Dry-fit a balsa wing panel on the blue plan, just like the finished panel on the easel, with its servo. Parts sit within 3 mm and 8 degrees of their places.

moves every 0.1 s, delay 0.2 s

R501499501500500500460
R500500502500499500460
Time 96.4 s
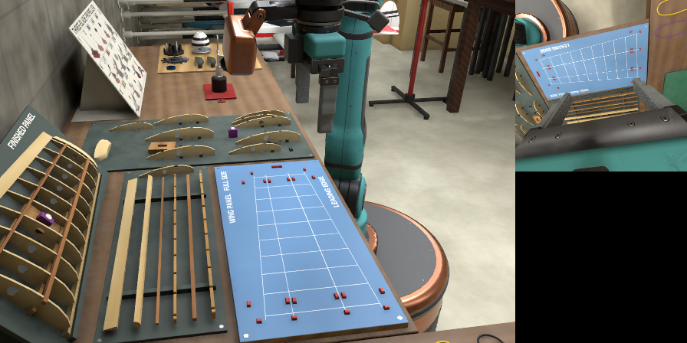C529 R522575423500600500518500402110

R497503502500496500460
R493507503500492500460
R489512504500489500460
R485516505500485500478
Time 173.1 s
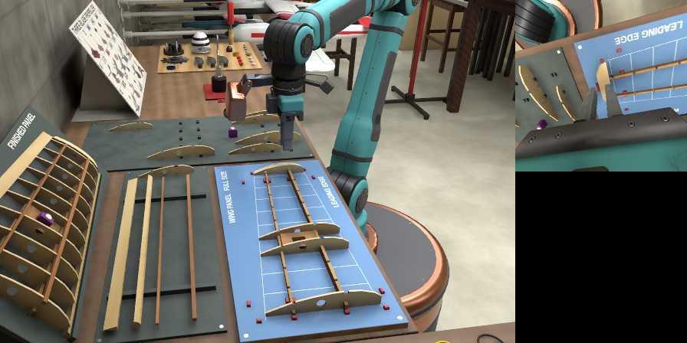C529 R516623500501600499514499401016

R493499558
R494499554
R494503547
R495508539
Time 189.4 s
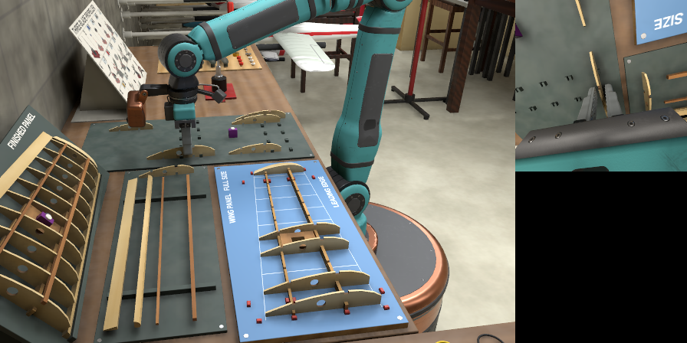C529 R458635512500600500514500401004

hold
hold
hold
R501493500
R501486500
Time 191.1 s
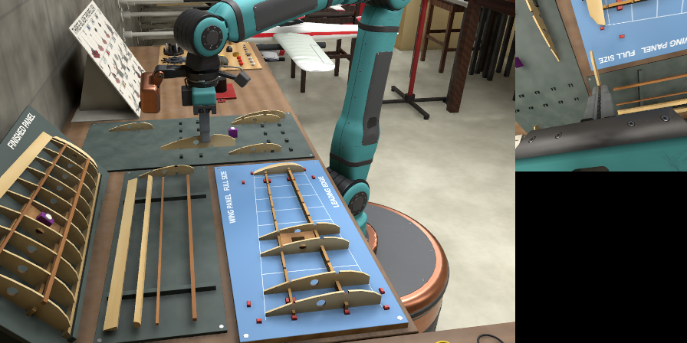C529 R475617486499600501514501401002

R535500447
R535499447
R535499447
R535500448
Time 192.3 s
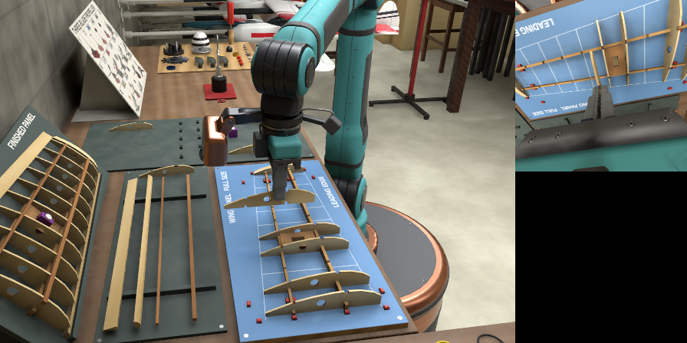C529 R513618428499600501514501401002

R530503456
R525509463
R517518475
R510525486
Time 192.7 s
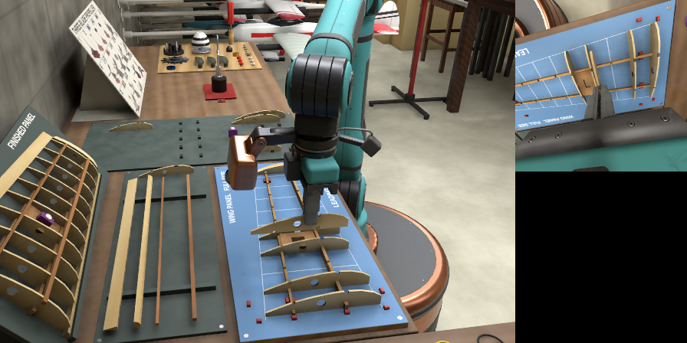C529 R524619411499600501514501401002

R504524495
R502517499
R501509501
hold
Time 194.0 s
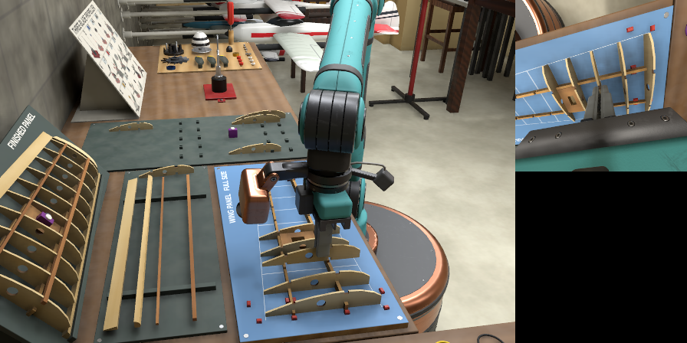C529 R527629407500600500514500401002

R501506502
R501505502
R501503501
R501503501
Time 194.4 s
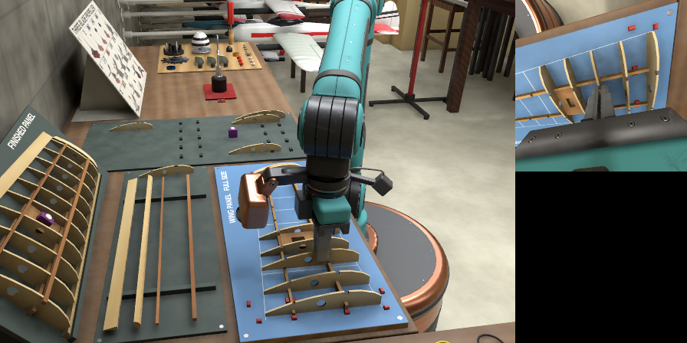C529 R527632407500600500514500401002

R501503501
hold
hold
hold
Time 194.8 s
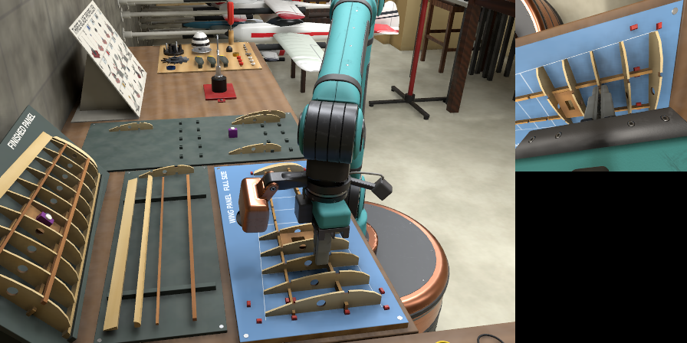C529 R527633408500600500514500401002

R500499501499500500510
hold
hold
hold
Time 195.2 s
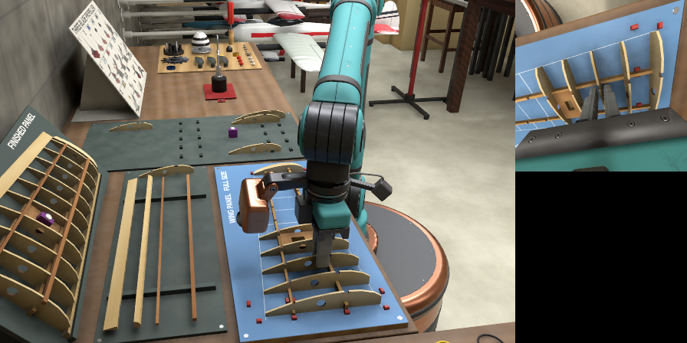C529 R527633408500600499514499401012

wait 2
R501492501
R501484502
R500475508
R499471517500500500504
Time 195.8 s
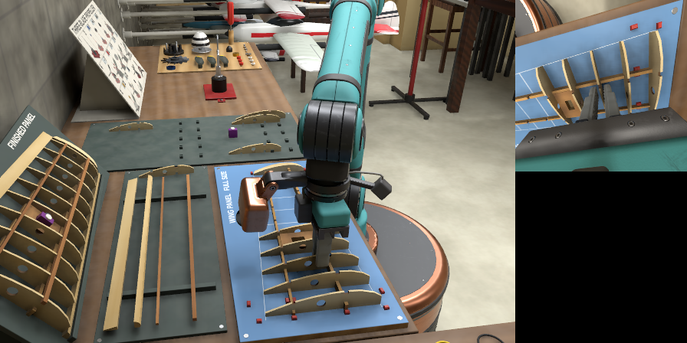C529 R527630408500600499514499401012

R497477531
R496486544
R494495556
R494497562
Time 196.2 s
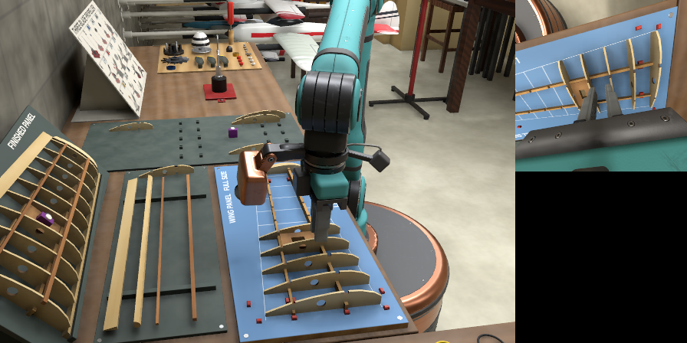C529 R525623420500600499514499401016

R493498565
R493499566
R493499566
R493499567
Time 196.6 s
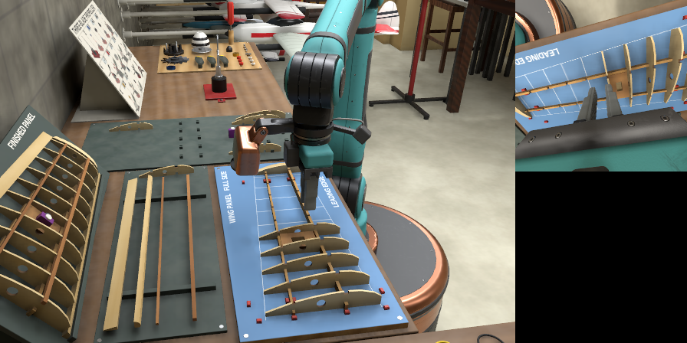C529 R523623440500600499514499401016

R493499567
R493499567
R493499567
R493499566
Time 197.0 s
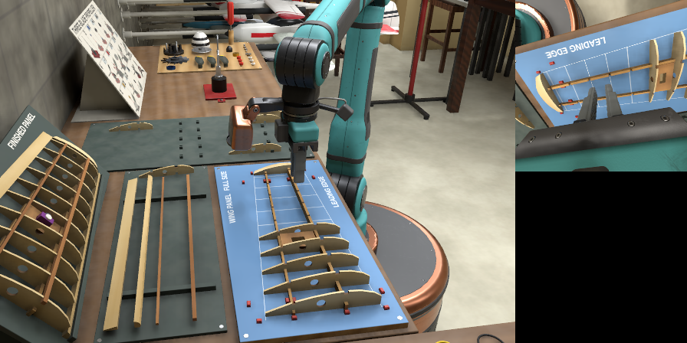C529 R520623465500600499514499401016

R492499566
R492498566
R493498566
R493499566
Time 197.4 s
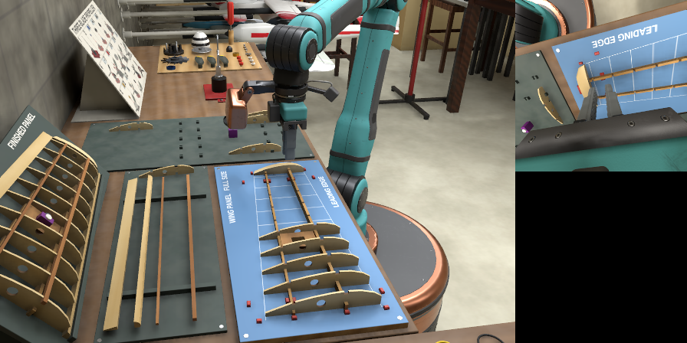C529 R516623492501600498514498401016

R493499564
R493499561502500501500
R494499557
R494499553
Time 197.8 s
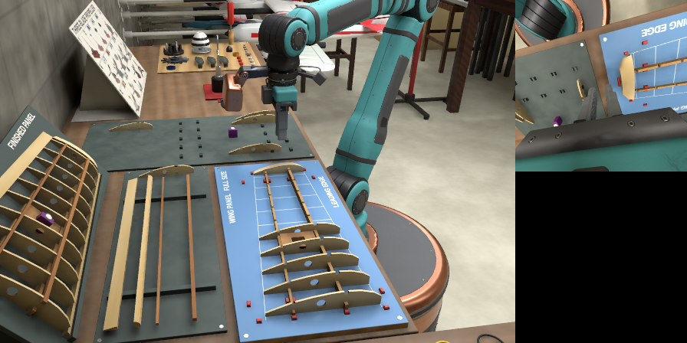C529 R514623513501600498514498401016

R494499549
R494499546
R494499544
R494499543
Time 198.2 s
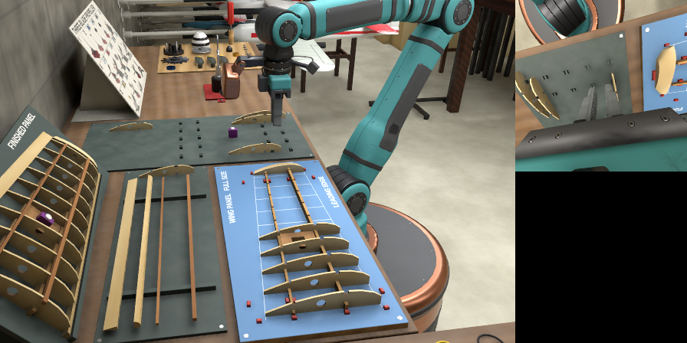C529 R512623532500600499514499401016

R494499542
R494499542
R494499542
R493499542
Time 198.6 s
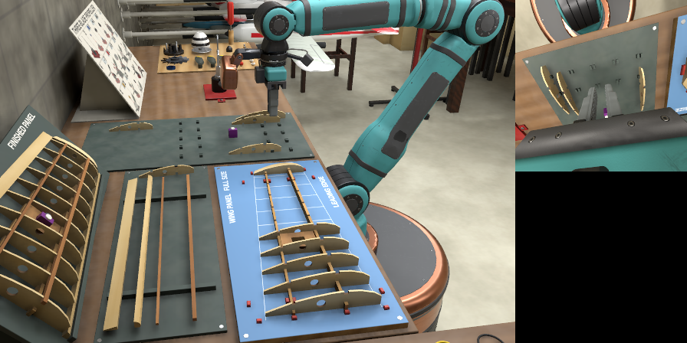C529 R510623547500600499514499401016

R493499543
R493500543
R494505540
R495510535
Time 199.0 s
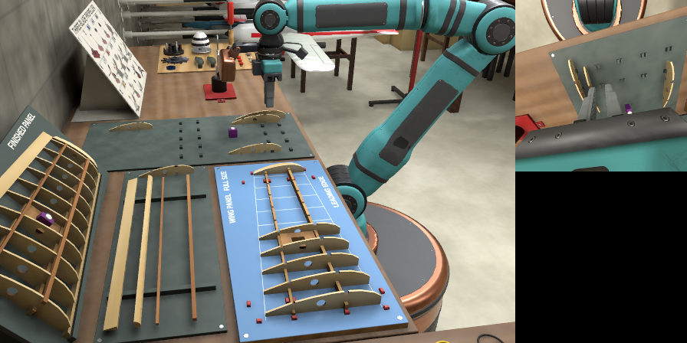C529 R508623565500600499514499401016

R497514523
R498513513
R499508505
R499503502
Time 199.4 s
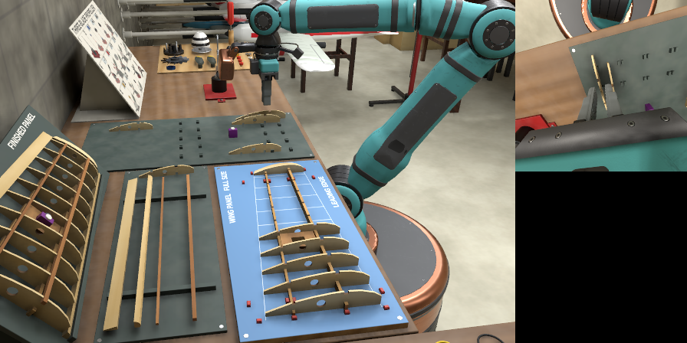C529 R507628572500600499514499401016

hold
hold
hold
hold
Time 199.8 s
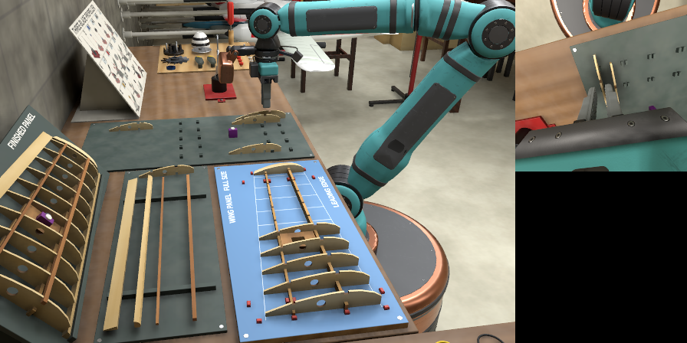C529 R507629572500600500514500401016

hold
R499500500
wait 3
R500503500
R500507500
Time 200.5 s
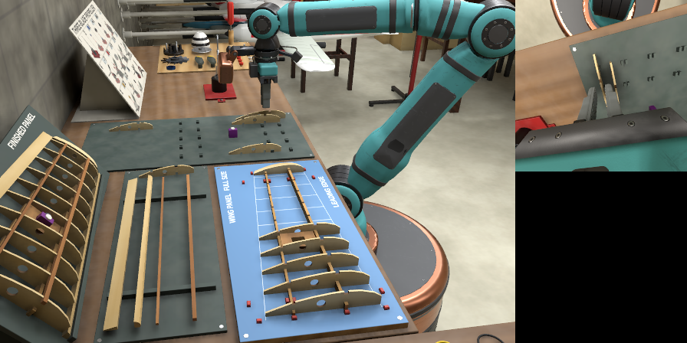C529 R507629572500600500514500401016

R500512500
R500515499
R500514499
R500510500
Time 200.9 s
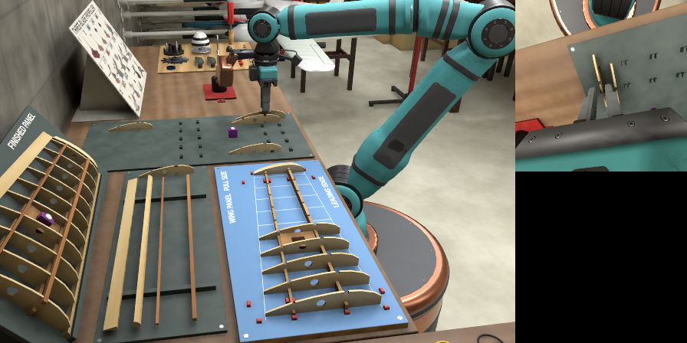C529 R507633572500600500514500401016

R500505500
R500502500
hold
R500500501500500500484
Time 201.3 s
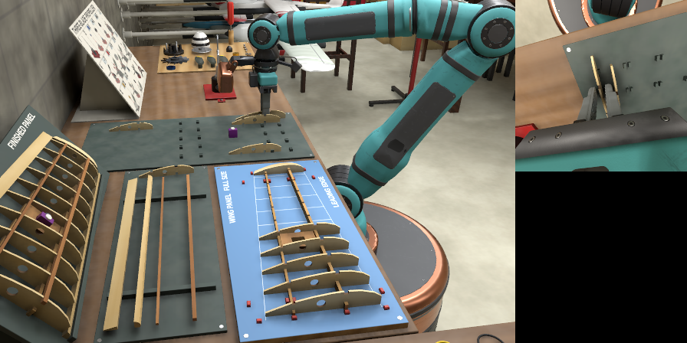C529 R507636572500600500514500401016

hold
hold
R500499500
hold
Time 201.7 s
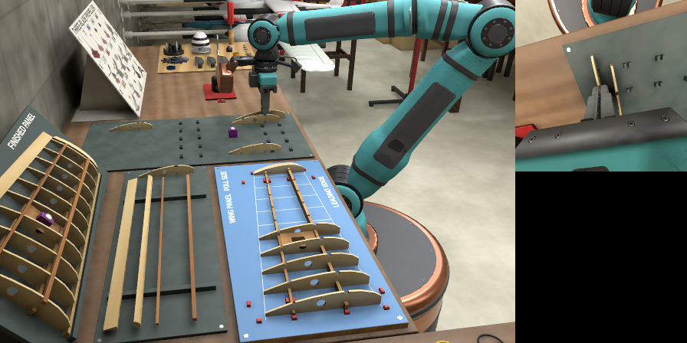C529 R506636572500600500514500401002

hold
R500494500
R500487500
R500476500
R500468499
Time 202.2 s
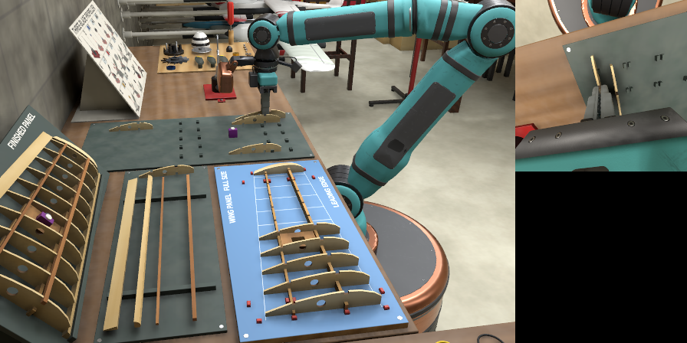C529 R506635572500600500514500401002

R501464492
R502465483
R504476471
R505488463
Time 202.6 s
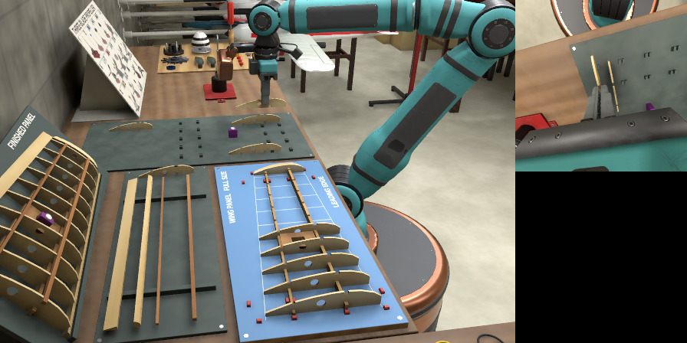C529 R507623570500600500514500401002

R505496458
R505499458
R505500457
R505500457
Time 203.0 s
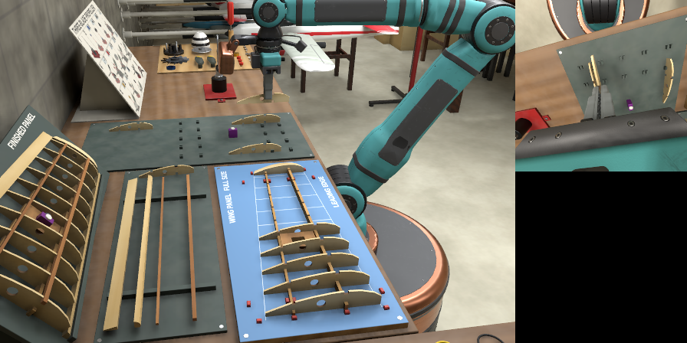C529 R508618557500600501514501401002

R504500457
R504500457
R505500455
R505500453
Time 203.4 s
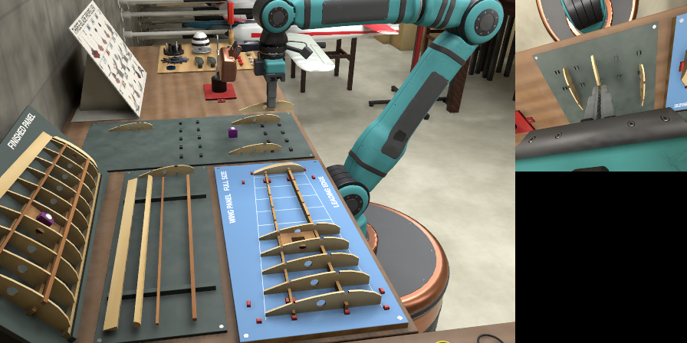C529 R510618541500600501514501401002

R505500452
R506501449
R507501446
R507501441
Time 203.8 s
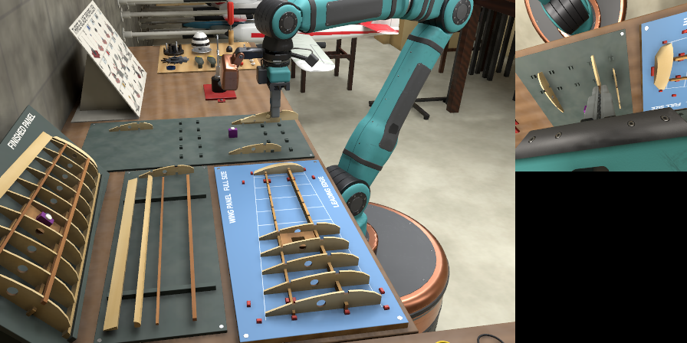C529 R512618524499600501514501401002

R507500438
R507500435
R507500434
R508501434
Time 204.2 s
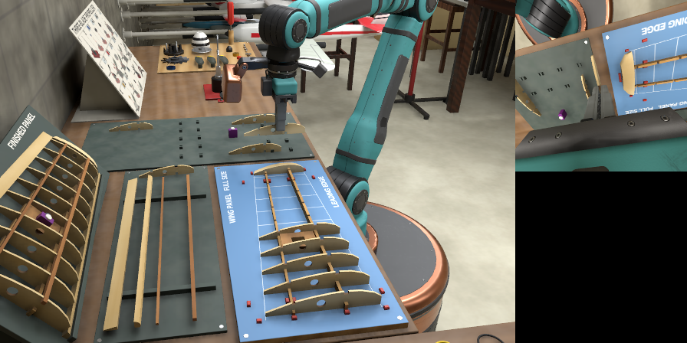C529 R515618500499600501514501401002

R508501435
R508501435
R508500435
R508500435
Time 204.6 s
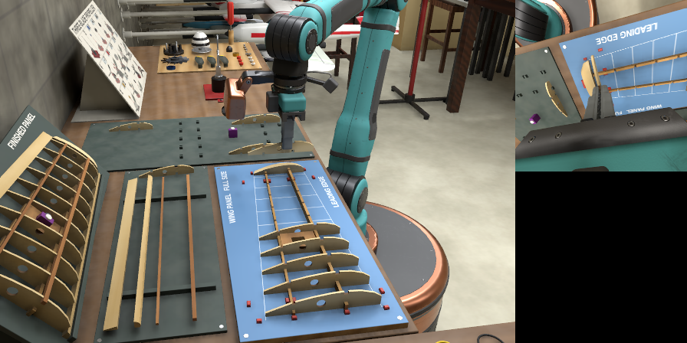C529 R517618479499600501514501401002

R509500437
R508503442
R507506448
R505515462
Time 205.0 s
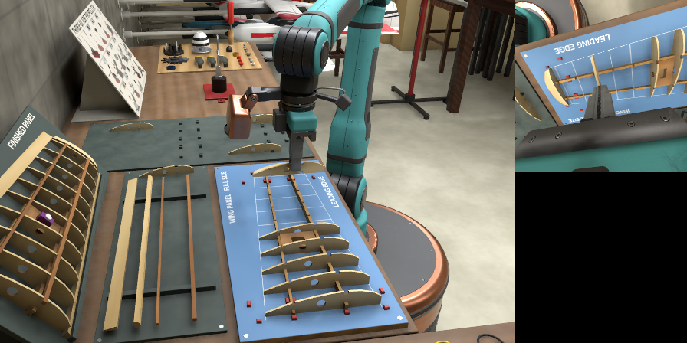C529 R520618455499600501514501401002

R503524476
R502526490
R501521497
R501512500
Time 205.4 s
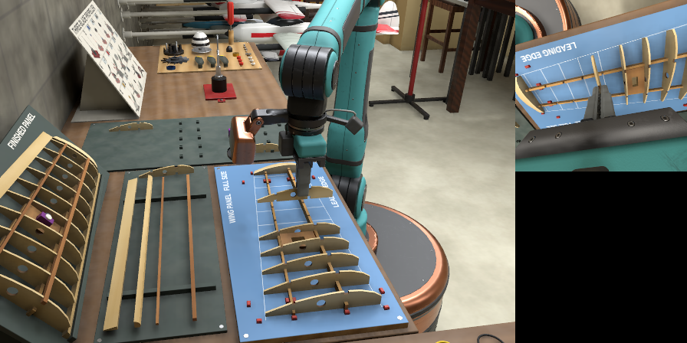C529 R522625442500600501514501401002

R500505501
hold
hold
hold
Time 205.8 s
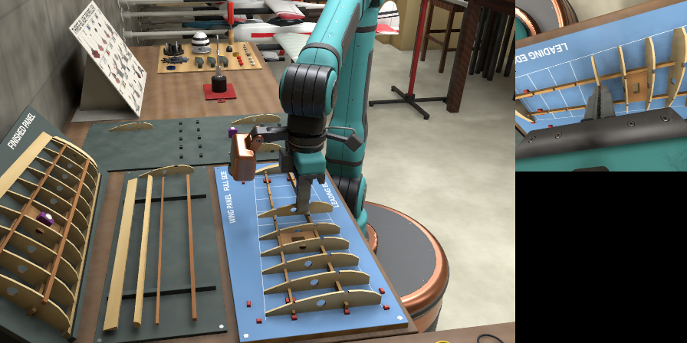C529 R522630441500600500514500401002

hold
hold
R502498501
R502498502
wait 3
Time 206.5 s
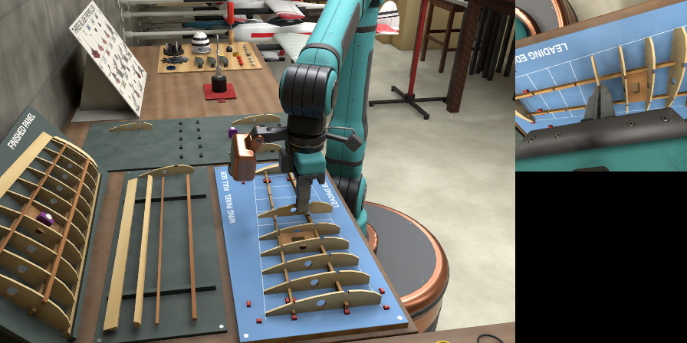C529 R522630442500600500514500401002

R500503501
R500506501
R500508501
R501506501
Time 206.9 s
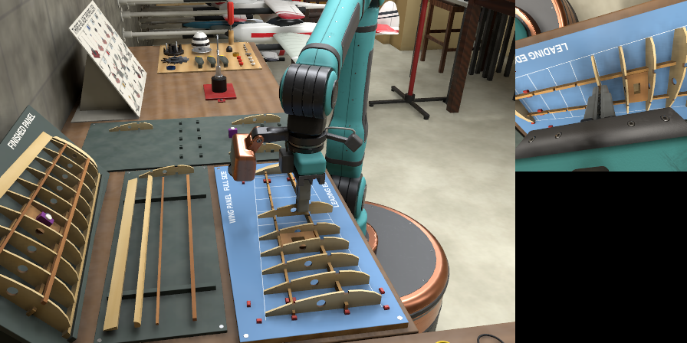C529 R522631442500600500514500401002

R501504501
R501503501
R501503501
R501503501
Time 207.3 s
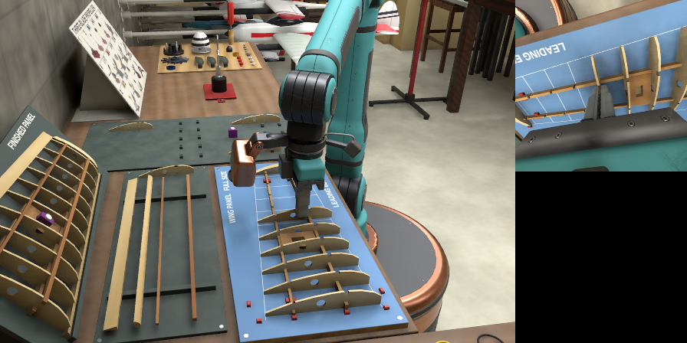C529 R522633442500600500514500401002

R501502501
hold
hold
R500499501500500500510
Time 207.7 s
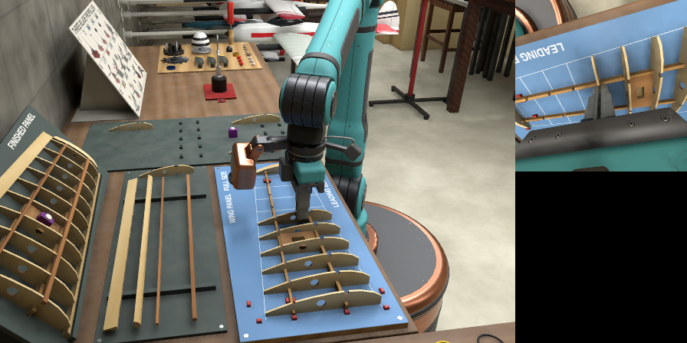C529 R522634442500600500514500401002

hold
hold
R501499501
hold
hold
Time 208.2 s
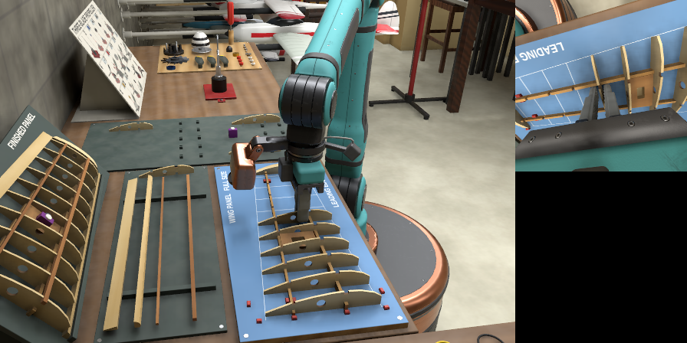C529 R522634442500600500514500401012

R501492501
R501484502
R500474506
R499470513499500500504
R497475527
R495484540
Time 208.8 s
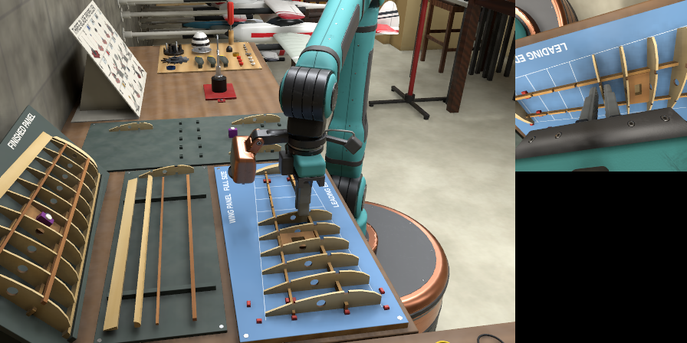C529 R522628443500600500514500401012

R493493552
R492497559
R492499563
R491499564501500500500
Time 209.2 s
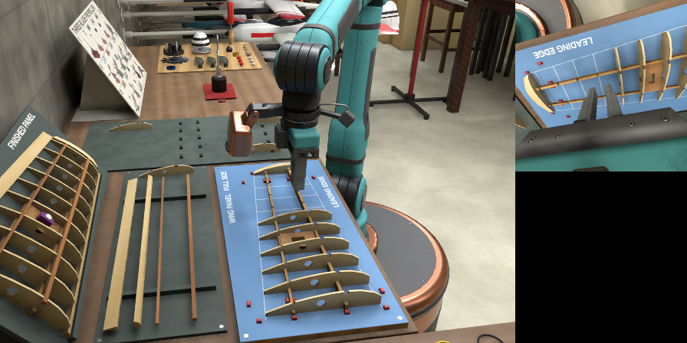C529 R519623458500600499514499401016

R491499565
R491499565
R491499565
R491499565
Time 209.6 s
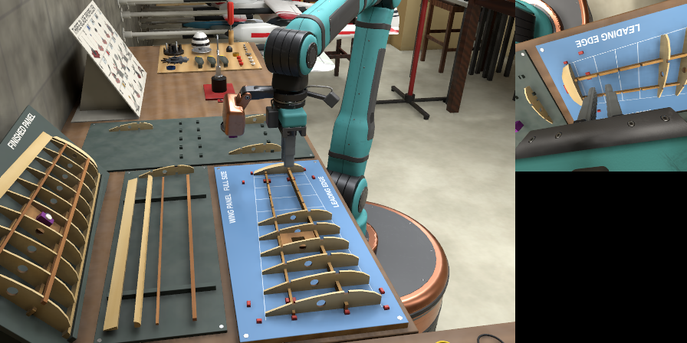C529 R516623481501600499514499401016

R491499565
R491499564
R492500561
R492500557
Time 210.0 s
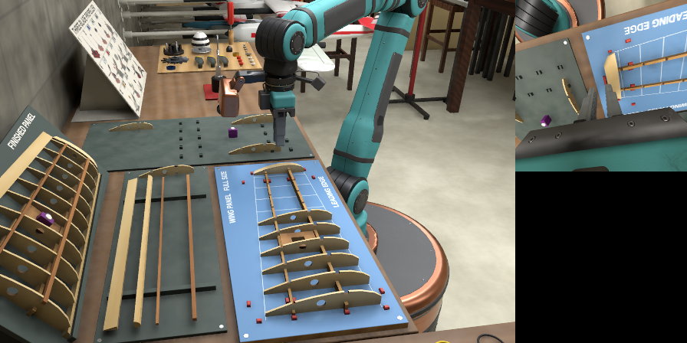C529 R512623505501600499514499401016

R492500553
R492499550
R492499548
R493499547
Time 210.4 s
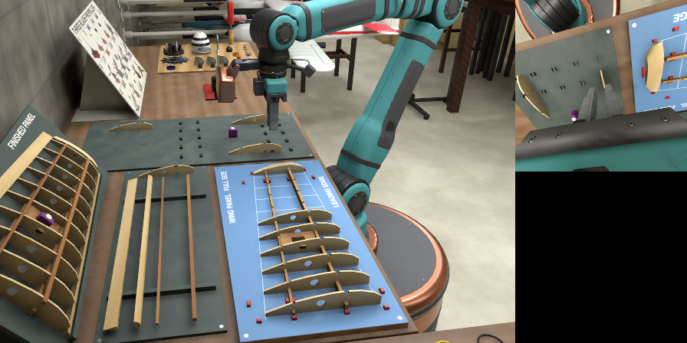C529 R509623526501600498514498401016

R493500546
R493499545
R493500545
R492499545
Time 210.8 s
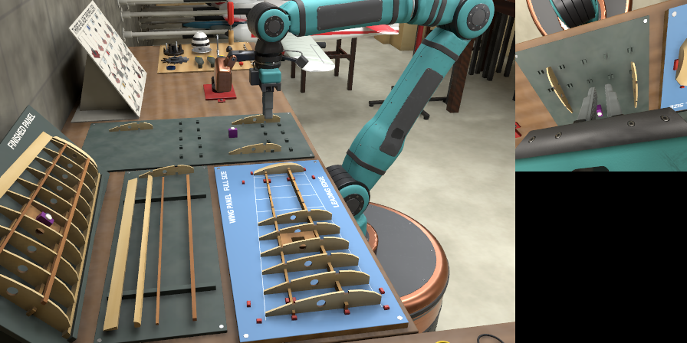C529 R507623543501600498514498401016

R493503543
R493508539
R495513529
R497515517
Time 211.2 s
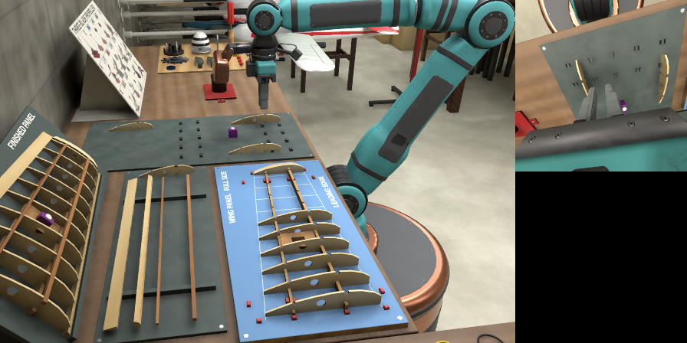C529 R504624559500600498514498401016

R498512508
hold
hold
hold
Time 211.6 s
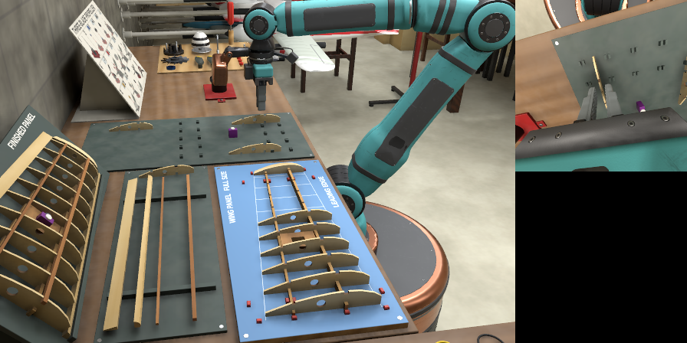C529 R503629565501600499514499401016

hold
hold
R500500500
R500500499
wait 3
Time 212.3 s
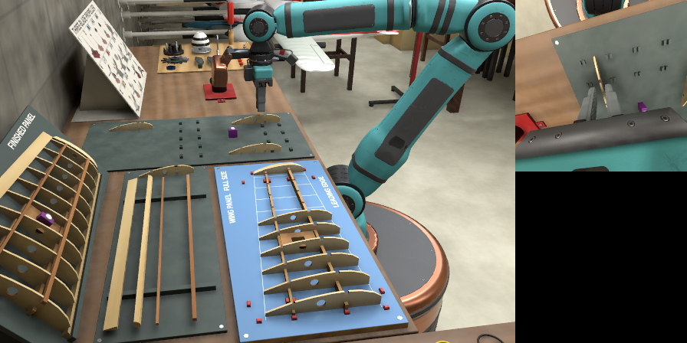C529 R503629565500600500514500401016

R499504501
R499508501
R499513500
R500515500
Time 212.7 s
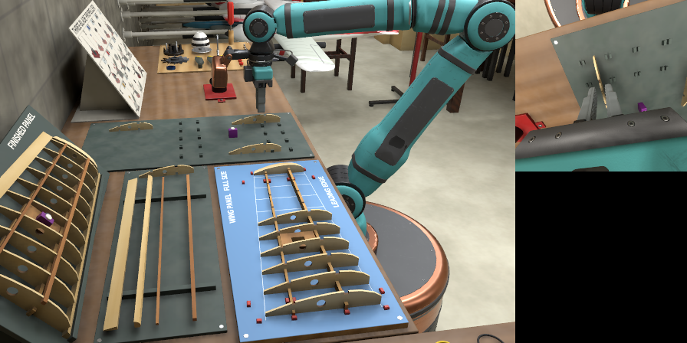C529 R503630565500600500514500401016

R500514500
R500511500
hold
R500502500
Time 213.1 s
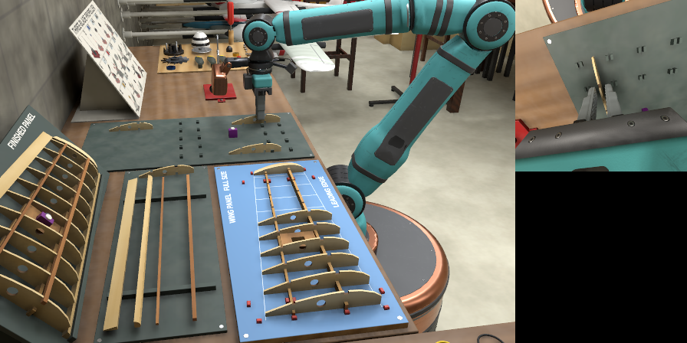C529 R503635565500600500514500401016

hold
R500500500500500500484
hold
hold
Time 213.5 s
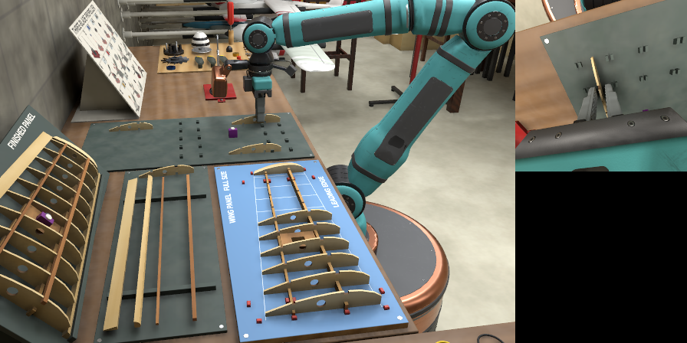C529 R503636565500600500514500401011

hold
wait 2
R500493501
R500487501
R500477500
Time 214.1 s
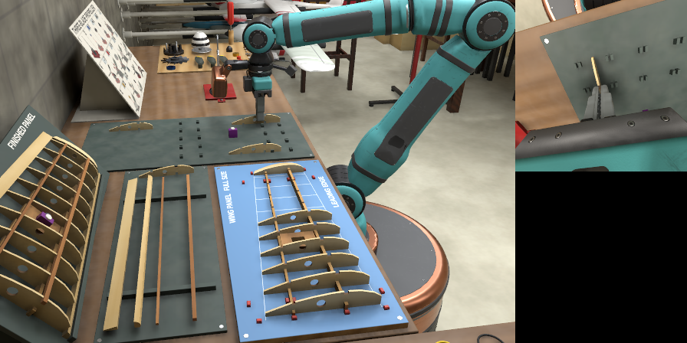C529 R503636565500600500514500401002

R500470499
R501465493
R503465485
R505475472
